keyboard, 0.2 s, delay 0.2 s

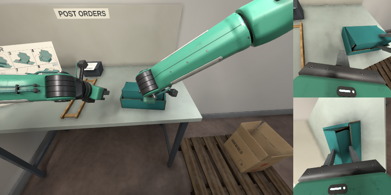R 21 366 449, 6 74 67, -5 67 -74, 46. L -188 343 427, 31 65 70, 92 -1 -39, 0. Base. Head 1 41. Camera 466, 0 66 75, 100 0 0

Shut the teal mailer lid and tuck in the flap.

R> a1 f2 s4 k12 j1 z11
